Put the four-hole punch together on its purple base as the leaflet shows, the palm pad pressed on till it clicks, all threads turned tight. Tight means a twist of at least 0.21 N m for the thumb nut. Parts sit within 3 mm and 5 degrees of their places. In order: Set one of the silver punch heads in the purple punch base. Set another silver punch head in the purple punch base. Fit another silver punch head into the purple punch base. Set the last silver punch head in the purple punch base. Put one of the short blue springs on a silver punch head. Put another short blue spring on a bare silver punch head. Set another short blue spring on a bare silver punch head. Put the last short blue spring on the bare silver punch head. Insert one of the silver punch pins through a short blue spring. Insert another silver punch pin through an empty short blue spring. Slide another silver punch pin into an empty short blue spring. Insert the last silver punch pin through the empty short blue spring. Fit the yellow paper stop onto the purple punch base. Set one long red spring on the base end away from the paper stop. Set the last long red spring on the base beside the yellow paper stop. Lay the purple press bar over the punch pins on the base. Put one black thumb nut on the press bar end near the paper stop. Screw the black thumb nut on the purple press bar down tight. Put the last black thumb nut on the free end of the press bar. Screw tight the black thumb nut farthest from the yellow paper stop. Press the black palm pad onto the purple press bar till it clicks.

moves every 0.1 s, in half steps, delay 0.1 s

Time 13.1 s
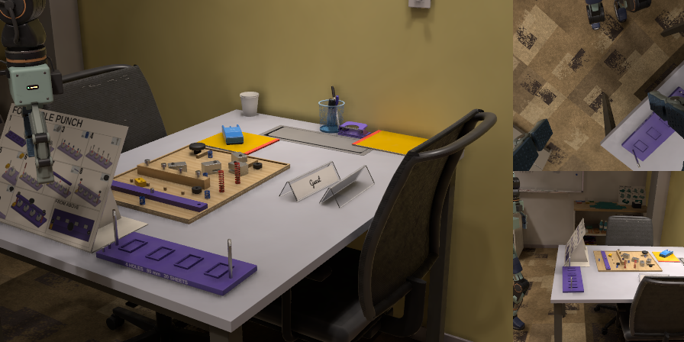C520 R401606553499600500463500593138e324497558

hold
R500506500
R500518500e500518500
R500534500e500536500
R500546500e500544500
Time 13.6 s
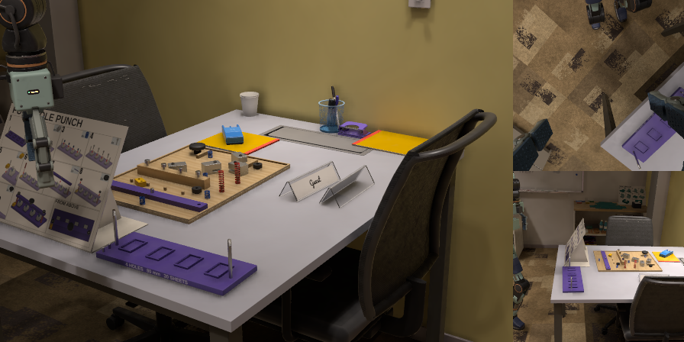C520 R401609553499600500463500593138e324498558

R500550500e503544499
R500548500e503542499
R500542500e500542500
R500536500e497540501
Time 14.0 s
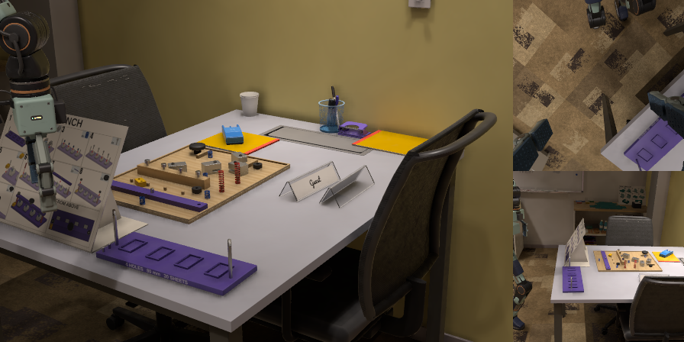C520 R401620553499600500463500593138e325508558

R500528500e494538501
Re494522501
hold
hold
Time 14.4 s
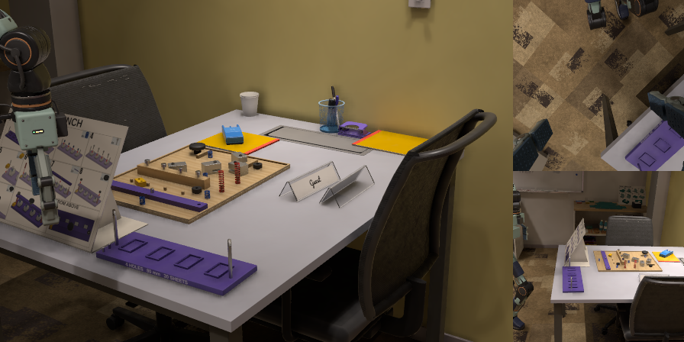C520 R401624553500600500463500593138e324515558

hold
hold
R500482500500500500460
R500462500500500500460
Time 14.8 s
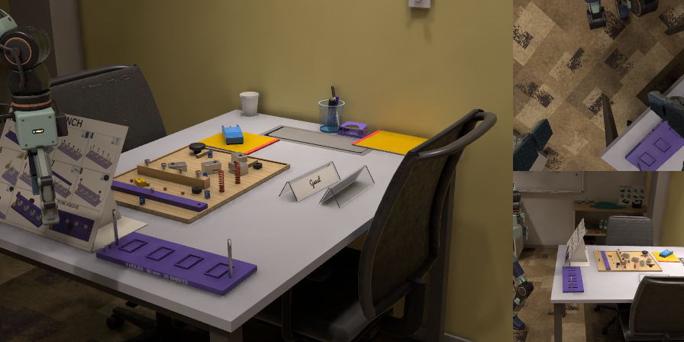C520 R401624553499600500463500593138e324515558

R500444500500500500460
R500440500500500500460
R500452500500500500460
R501468498500500500460
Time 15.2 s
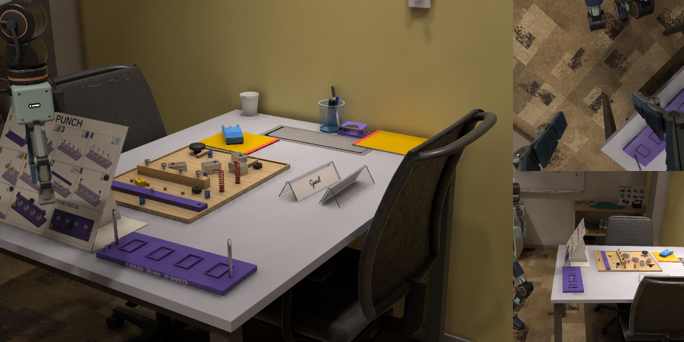C520 R401612553500600500463500593095e320513559

R501486498499500502460
R500498500499500502469
hold
hold
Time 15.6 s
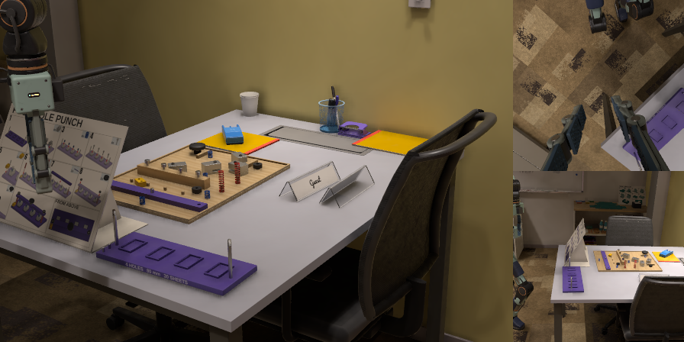C520 R401610553499600500463500593042e319513559

hold
B505498496
B513495489
B522491481
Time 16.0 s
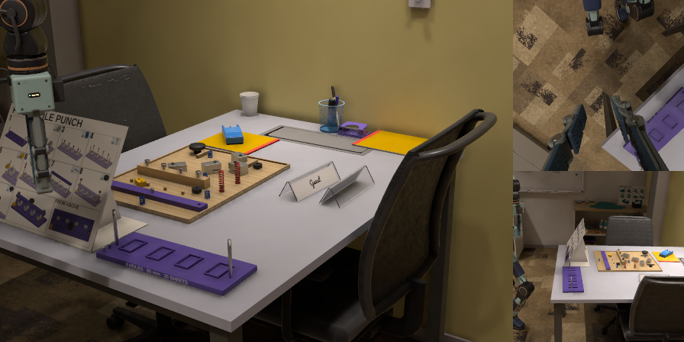C520 R402609552499600500464500593042e319513559

B531487474
R503500499 B539483468
B546479462
B552476456
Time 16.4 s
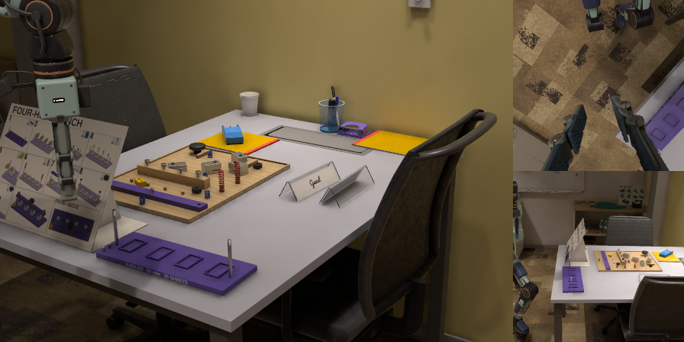C520 R417609542499600500472500596042e333513556

B556475452
B558474450
B560472449
B561471448
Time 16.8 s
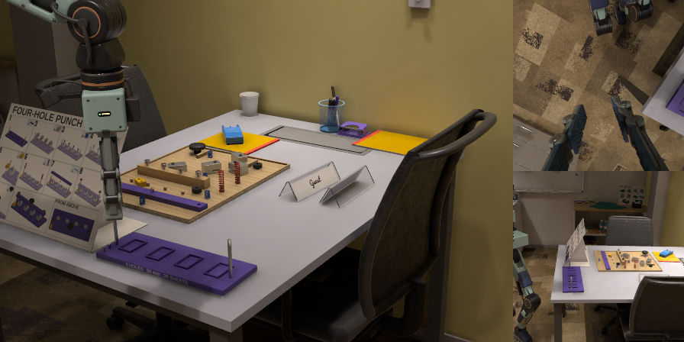C520 R440609520499600500486500599042e358513548

B561472449
B559474450
B556475453
B551476456
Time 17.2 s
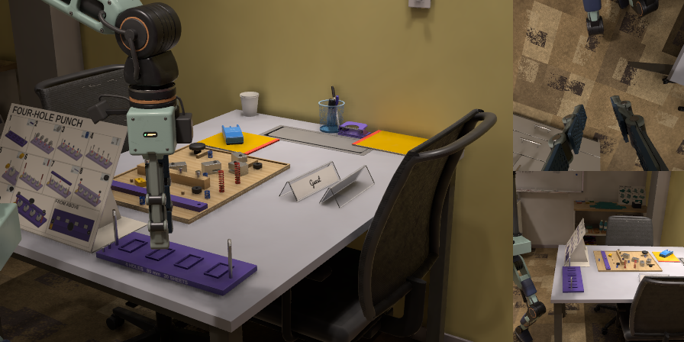C520 R461610494499600500501500600042e384513534

B546479461
B538483467
B531487474
B522491481
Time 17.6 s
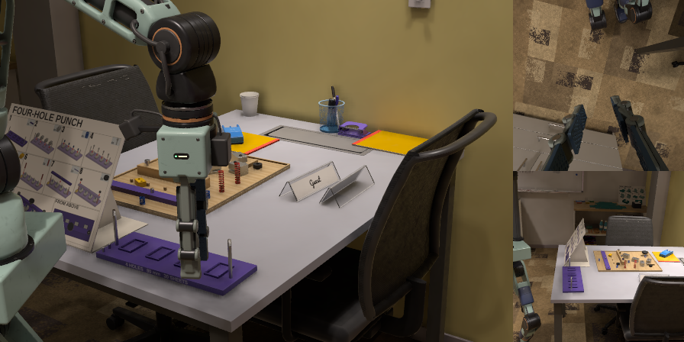C520 R473610473499600500513500599042e403513520

B513495488
B506497496
B503497504
B505495510
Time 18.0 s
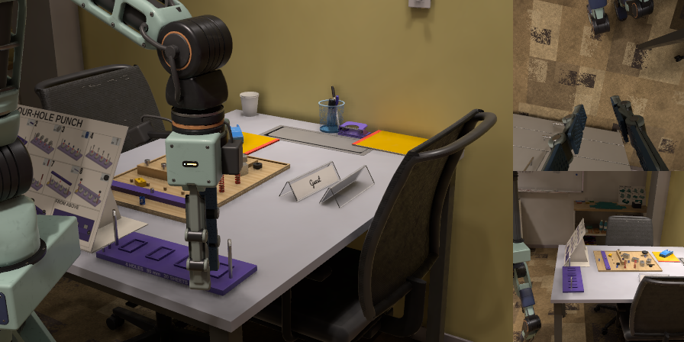C520 R476610468499600500515500599042e409513515

B510491516
B515487522
B519484528
B522481535
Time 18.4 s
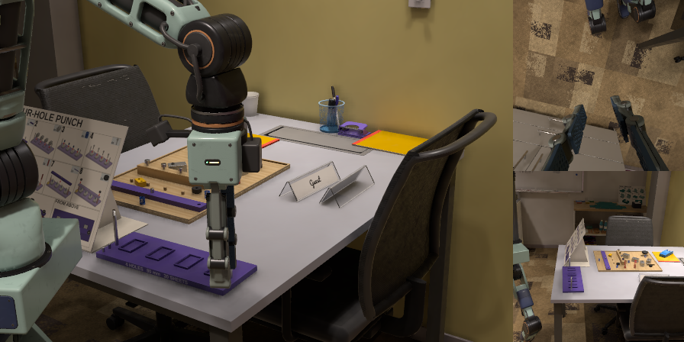C520 R484609468499600500510500599042e412513513

B525478540
B529475545
B532473549
B535471554
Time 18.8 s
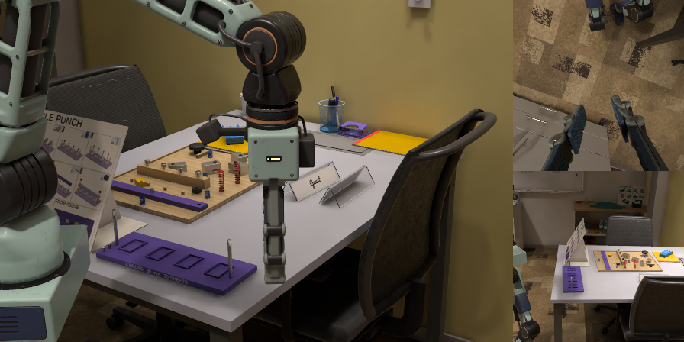C520 R501609470499600500497500600042e424513506

B537469557
B538467560
B540466563
B542466564
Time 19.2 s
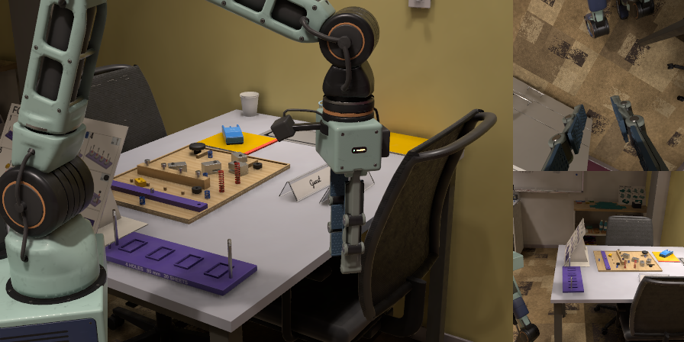C520 R525610477499600500479500598042e443513499

B543465566
B543464567
B543464567
B543464567
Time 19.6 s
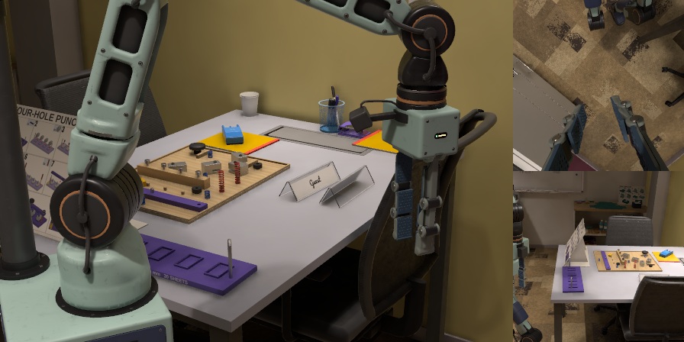C520 R551610490499600500460500592042e465513494

B542465565
B540466562
B539468560
B537469558
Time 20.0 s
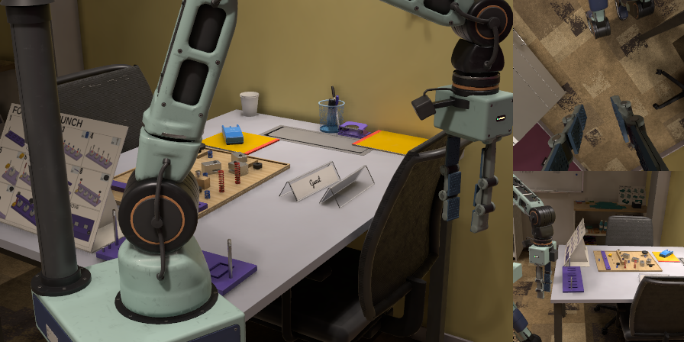C520 R572610507499600499443500582042e488513494

B535471554
B532473550
B528475545
B525478541
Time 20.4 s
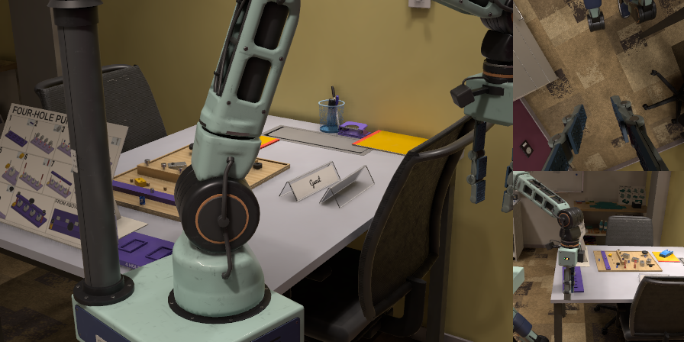C520 R587610524499600499431500572042e506513498

B522481535
B519484529
B515487523
B510490516
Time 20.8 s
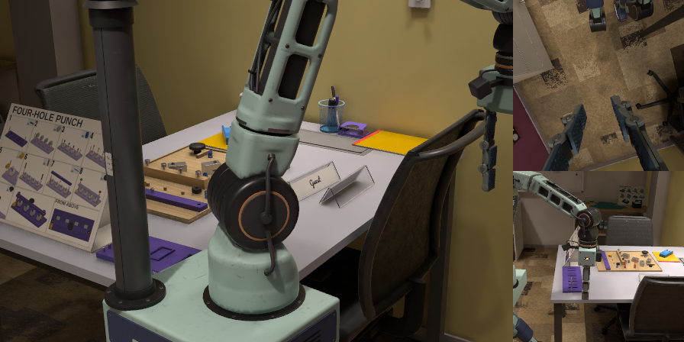C520 R595610536499600499424500565042e518513502

B506494510
B503497505
B502498504
B505495509
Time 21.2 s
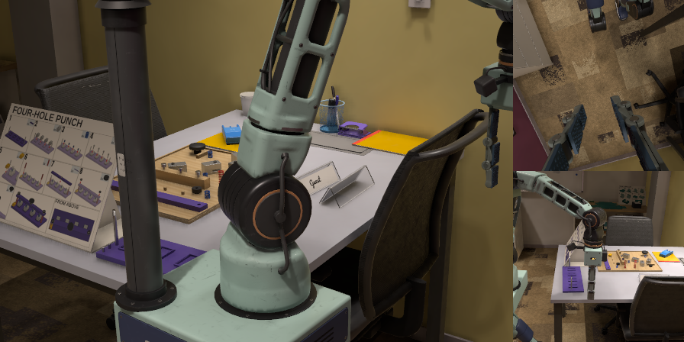C520 R597610539499600499422500562042e522513504

B510491516
B515487522
B519484528
B523480535
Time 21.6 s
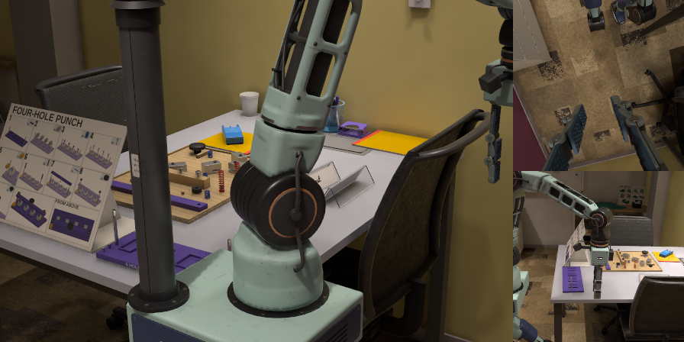C520 R600609546500600499419500558042e526513506

B526478540
B529476545
B532473549
B535471553
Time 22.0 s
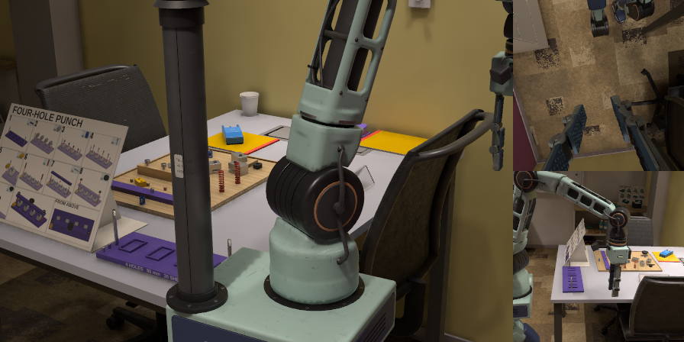C520 R607609562500600499412500547042e538513513

B538469557
B540467561
B541466563
B543465566
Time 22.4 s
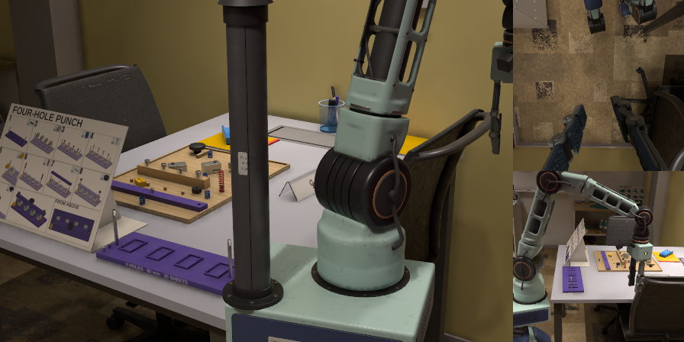C520 R613610587500600499405500531042e553513526

B544465566
B545464567
B545464567
B544465566
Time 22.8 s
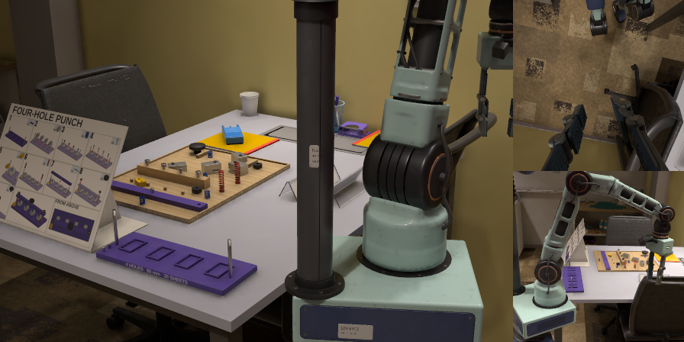C520 R615610616500600499401500511042e569513544

B542466564
B541467562
B539468560
B537470557
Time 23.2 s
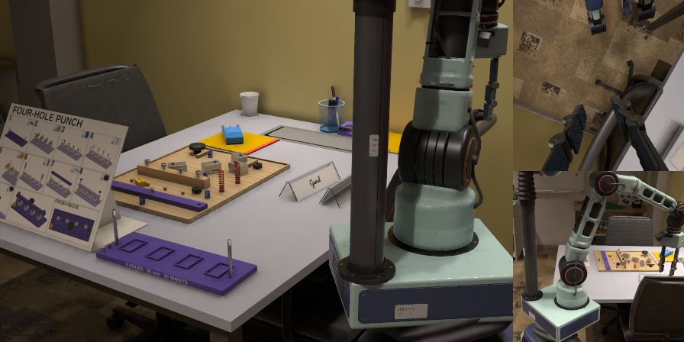C520 R611609643500600499400500492042e579513564

B535472553
B533473549
B528476544
B525478539
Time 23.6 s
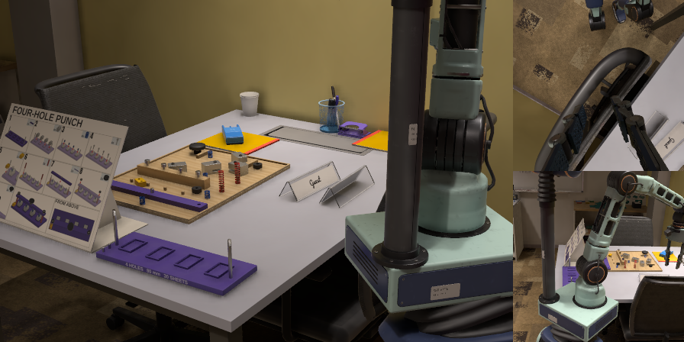C520 R604610665500600499403500476042e585513582

B521482533
B518485527
B513488521
B509491515
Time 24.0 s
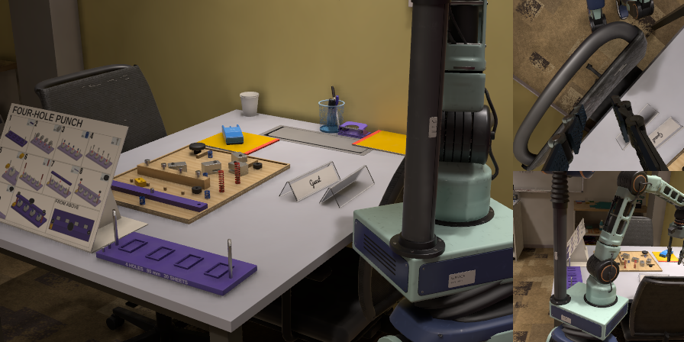C520 R598610677500600499406500467042e587513593

B505496508
B503497502
B508492500
B516484500
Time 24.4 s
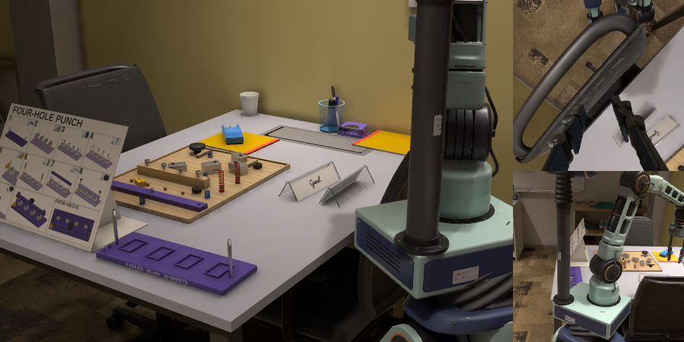C520 R596609680501600499406500465042e588513597

B523476500
B527472500
B527473500
B523477500
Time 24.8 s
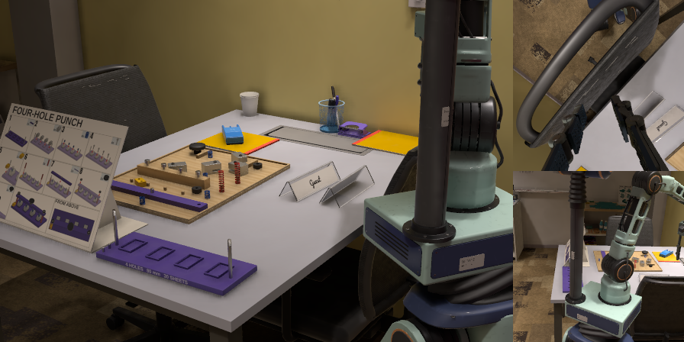C520 R603610693500600499406500465042e594513608

B516484500
B507493500
hold
hold
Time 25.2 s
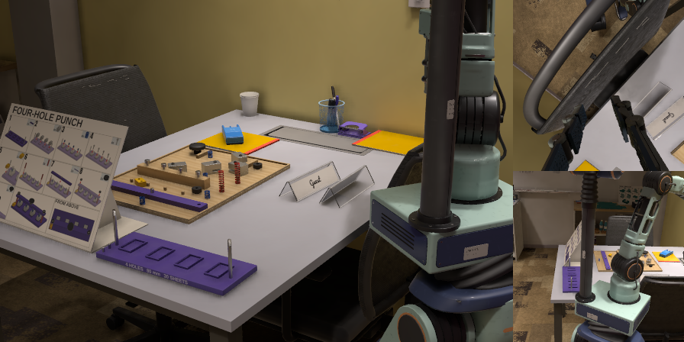C520 R606610701500600499406500465042e598513618

hold
hold
hold
R479510510502514501500
R453522524504530505500
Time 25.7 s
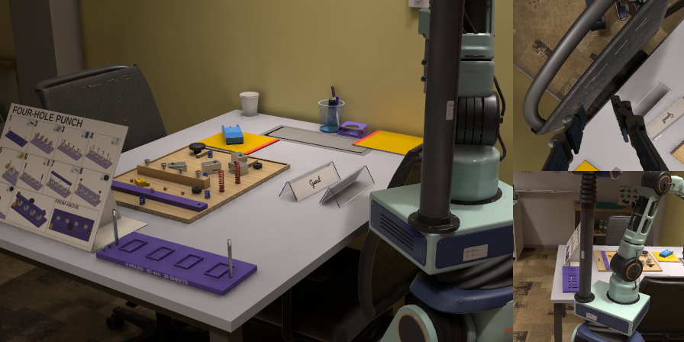C520 R606610700500600499406500465042e598513618

R425534537506546509500
R409540547507558512500
R395546553507566514500
R391550555506568516500
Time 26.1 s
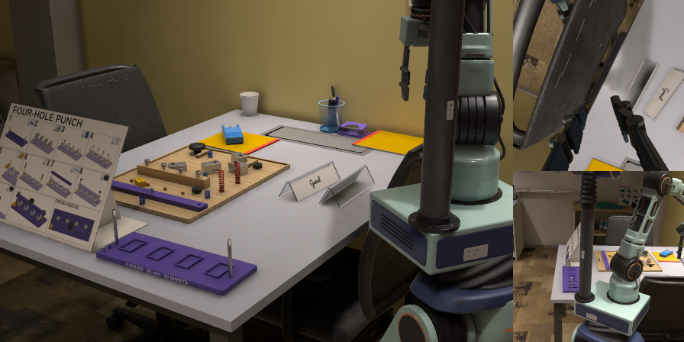C520 R591616707495600503400495497042e595515623

R389550556505568518500
R386550556504570519500
R389548556503570521500
R388548558503570521500
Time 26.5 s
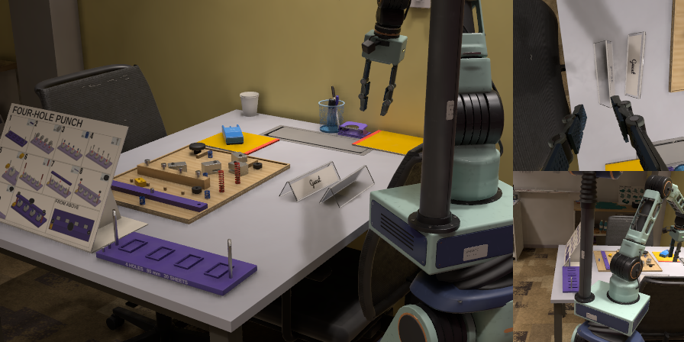C520 R568627719488599510413484546042e589520634

R388550558502568523500
R388550558501568524500
R388550558497568527500
R390548557496568528500
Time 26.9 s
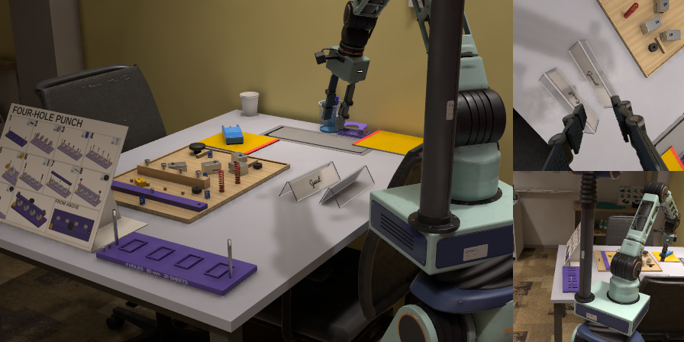C520 R543638732480596519451474583042e577529645

R390548557496566528500
R389548556495566530500
R390550557493564532500
R389550559492564533500
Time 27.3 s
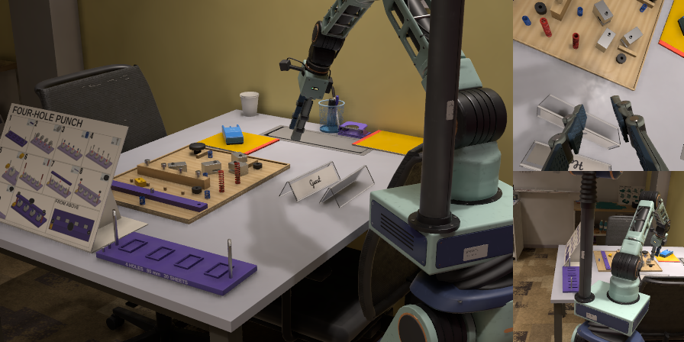C520 R519649744472593526503474597042e564542654

R389550559490564534500
R393548556490562534500
R402550550491554532500
R420550541491544528500
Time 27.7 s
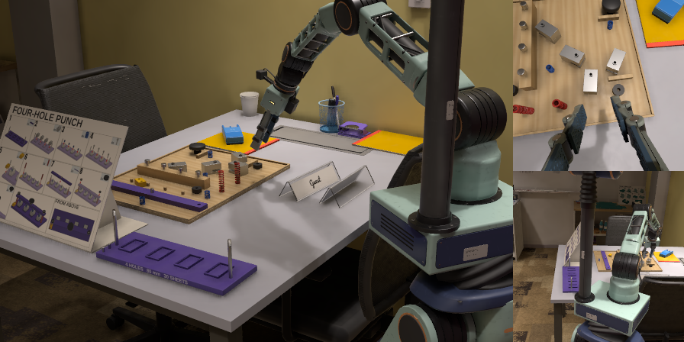C520 R495660756465588533552489585042e550561660

R453546527496526517500
R483538511500510507500
R499518504
hold
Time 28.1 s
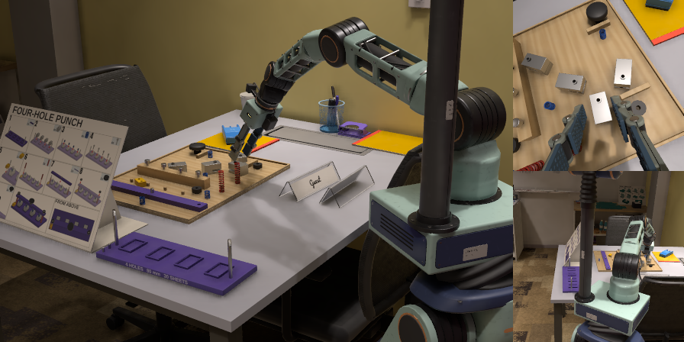C520 R484670762462585536570501572042e544576663

hold
hold
R502518497503500499500
R502536494504498501500
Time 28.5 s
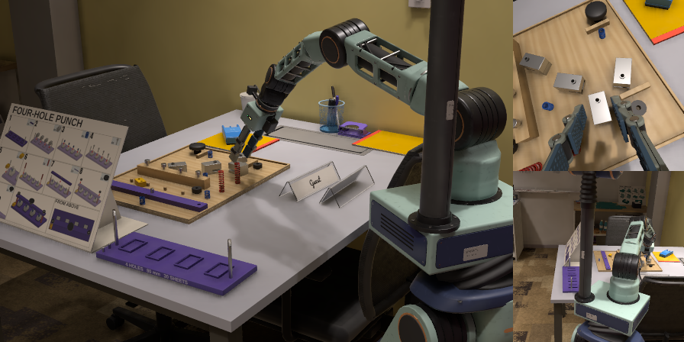C520 R484671762461584537570501572042e544576663

R501538496
R502526501
R500512500
hold
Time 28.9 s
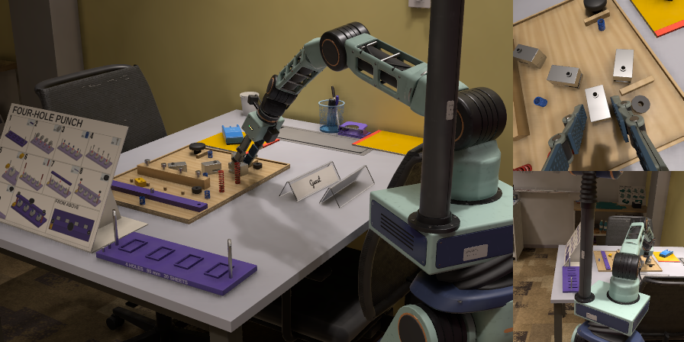C520 R484678761461584538569500572042e545579664

hold
R500500500
R500500500500500500478
hold
R500500500
hold
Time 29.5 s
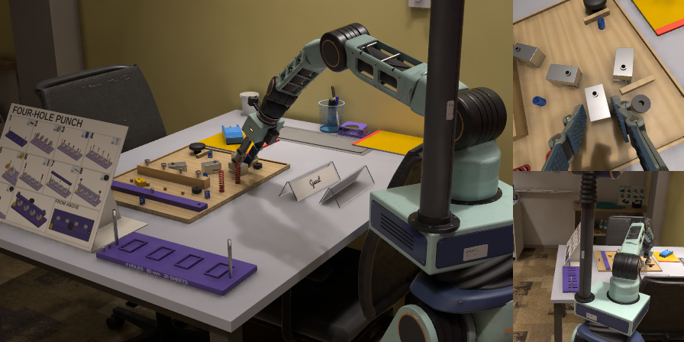C520 R484678761461584538569500572042e545579664

hold
hold
hold
hold
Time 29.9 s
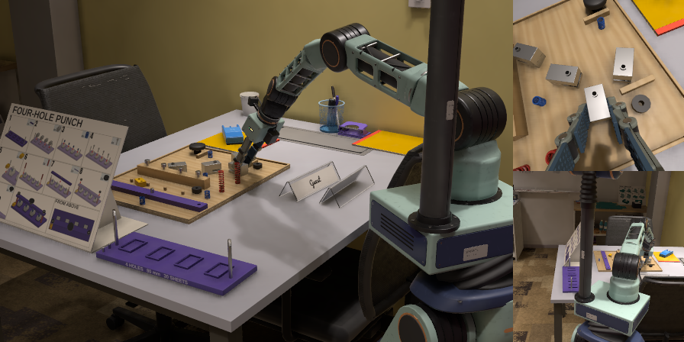C520 R484678761460584538569500572029e545579664

R500496500
R500476500
R498448499
R498416489501498498500
R499400473499492494500
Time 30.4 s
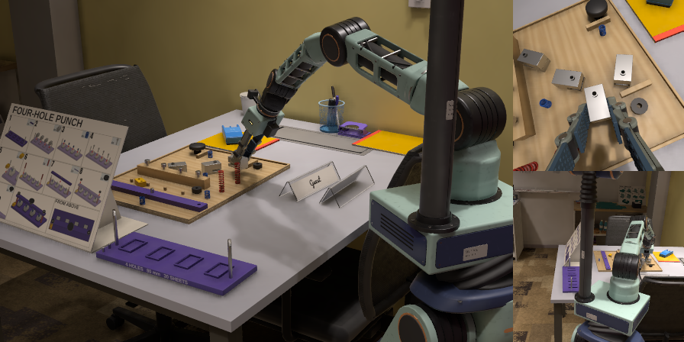C520 R484671761461584538569499572029e545575663

R496412437498480489500
R492440399497468486500
R491474379496460485500
R490494371494456484500
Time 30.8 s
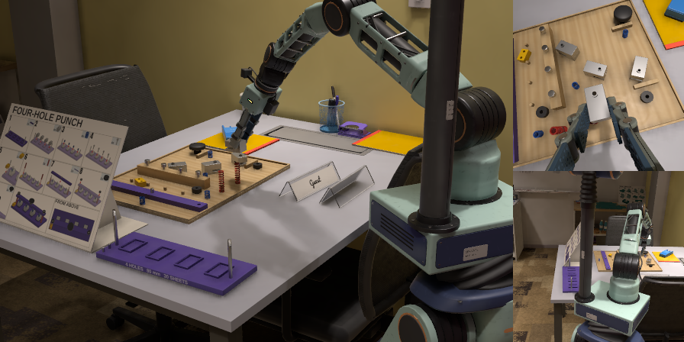C520 R483655745461587531555495583029e545557655

R491506369493456486500
R491506369493456488500e516454472
R492506367494454491500
R492506370493454493500
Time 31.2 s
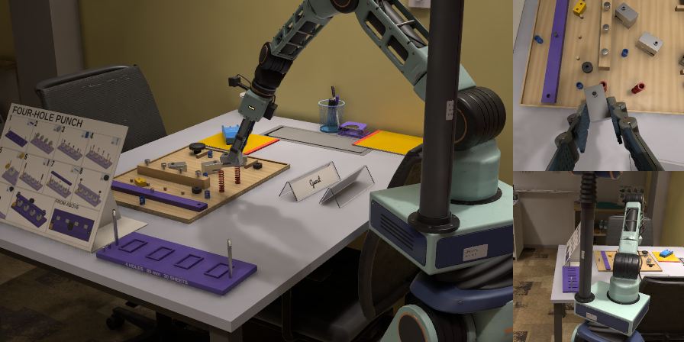C520 R481656717463592515525495597029e547545646

R492506367493452493500
R490506366493452496500
R490506366492454497500
R492506367491454499500
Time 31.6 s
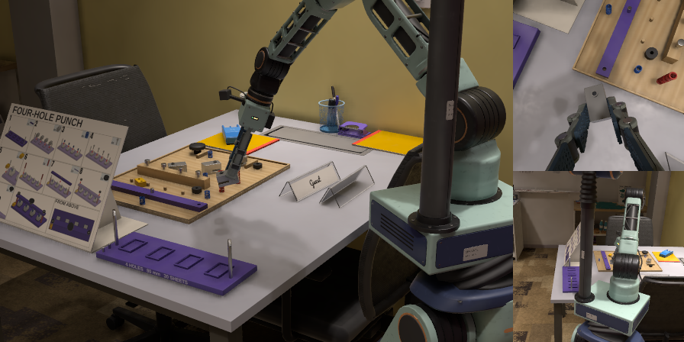C520 R480658688464593498490498600029e550537641

R492506370492454502500
R491506372492454504500
R491504372492454504500
R491504369493454507500
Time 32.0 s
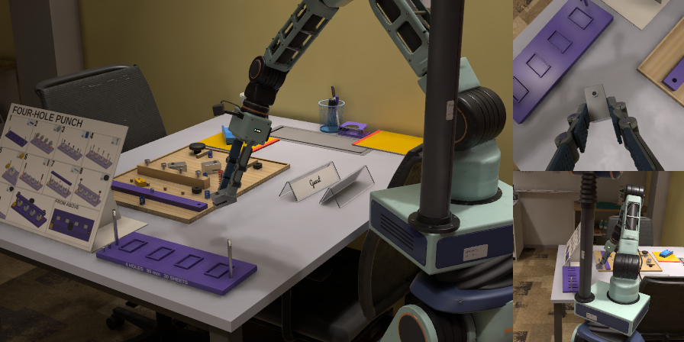C520 R478659660466592481457503590029e552534637

R491504369492456509500
R491506372491458511500
R492508370490456512500
R493514376490458515500
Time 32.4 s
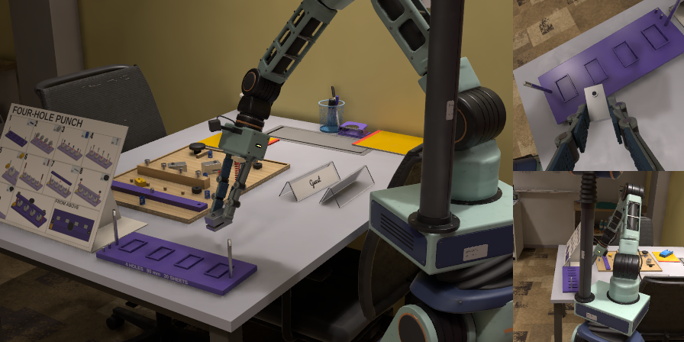C520 R476661632469589466430503571029e552533636

R494534400492468512500e487534534
R496556430494478508500e479550543
R498554467496490507500e478546536
R501538491498498503500e487530523
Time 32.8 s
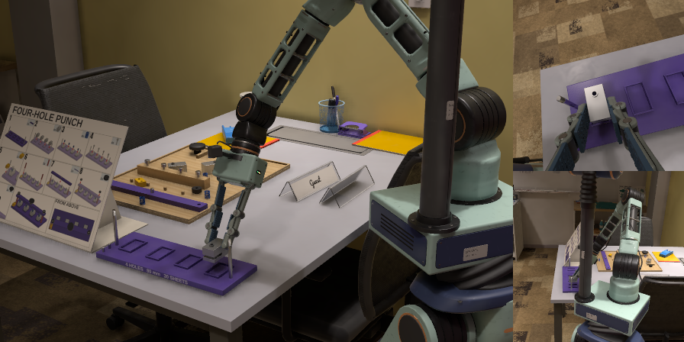C520 R475670612471584455416500554029e549539642

R502518501
hold
hold
hold
R506498502498500503500
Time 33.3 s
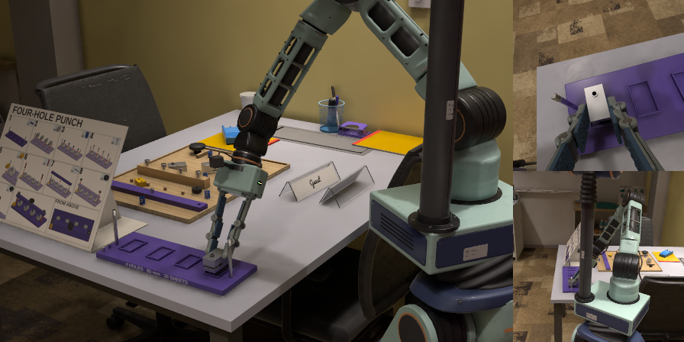C520 R475673612471584455416499554029e547543644

R511498502497500505500
R509498504
hold
hold
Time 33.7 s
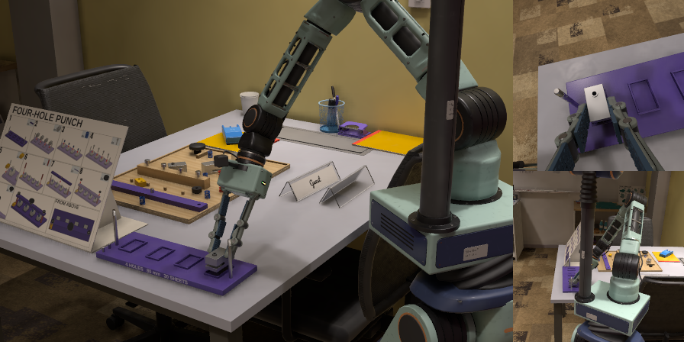C520 R476673613469583454416498554029e549544647

hold
R501504498505500496500
R499508497509500494500
R499506497508500496500
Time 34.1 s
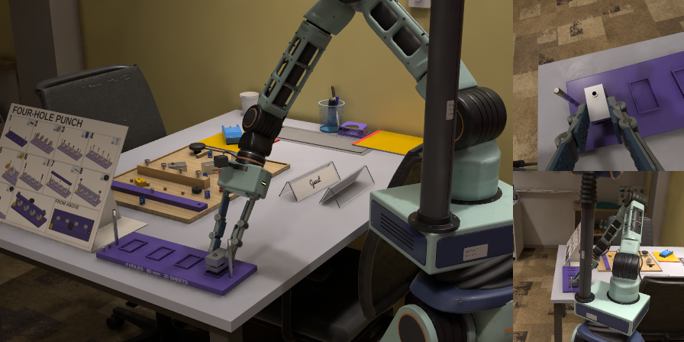C520 R476674612470584455416499554029e548544646

R500504500
R500504500
R498502499
R498502499497500501500
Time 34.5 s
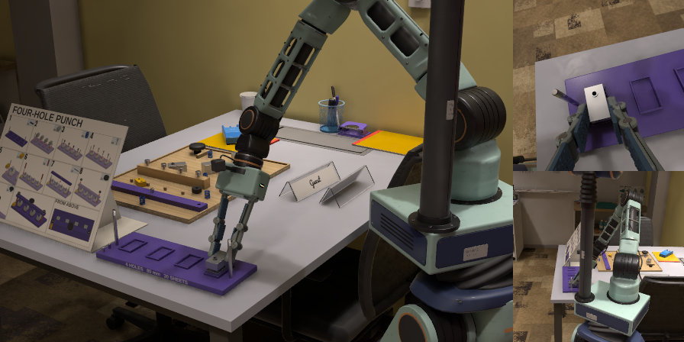C520 R476675612471586458416498554029e546543643

R500502500495500504500
R502504501494500506500
R502504501494500506500
R502502501496500502500
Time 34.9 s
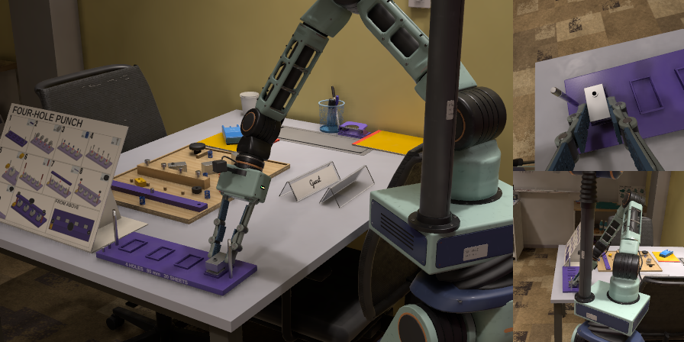C520 R476676612470584455416498554029e547545646

R500502500
hold
hold
R500498500
